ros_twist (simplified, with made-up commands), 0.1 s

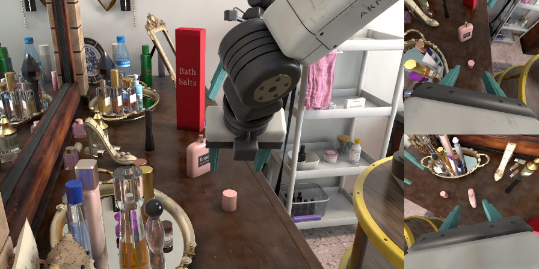R 473 -388 1031, 48 32 -82, 56 -83 0, 62. L 516 -116 1003, -11 -59 -80, -98 19 0, 65. Camera 689 438 1305, -18 -90 -40, -98 19 1

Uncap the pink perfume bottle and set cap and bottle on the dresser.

right_twist: {linear: {x: -0.002, y: -0.002, z: 0.007}, angular: {x: 0.00, y: 0.00, z: 0.00}}
right_gripper: {position: 0.062}
left_twist: {linear: {x: 0.000, y: 0.000, z: 0.000}, angular: {x: 0.00, y: 0.00, z: 0.00}}
left_gripper: {position: 0.065}
